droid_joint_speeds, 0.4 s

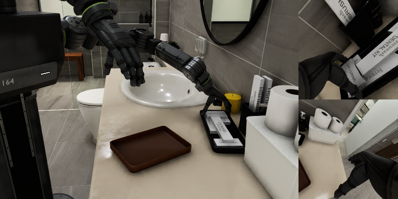R joints 134 14 -113 101 -87 67 -95, 506 22 1089, 0 0 -100, 100 0 0, 81, tips 13 -10 103, 18 89 104, 3 90 105, -11 90 102, -24 88 86. L joints 49 76 -63 90 47 -57 65, 521 522 818, 0 0 -100, -78 -63 0, 81, tips 13 11 103, 20 -89 104, 5 -89 105, -9 -33 56, -18 -32 50. Torso joints 661. Camera 877 -356 1249, -57 73 -38, 78 62 1

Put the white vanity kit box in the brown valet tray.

[0.00, 0.00, 0.00, 0.00, 0.00, 0.00, 0.00, 0.00, 0.000, 0.000, 0.000, 0.000, 0.000, 0.000, 0.000, 0.000, 0.000, 0.000, 0.000, 0.000, 0.000, 0.000, 0.000, 0.00, 0.00, 0.00, 0.00, 0.00, 0.00, 0.00, 0.06, 0.000, -0.006, 0.003, 0.000, 0.009, 0.001, 0.000, 0.019, 0.000, 0.000, 0.000, 0.000, 0.000, 0.000, 0.000, 0.000]
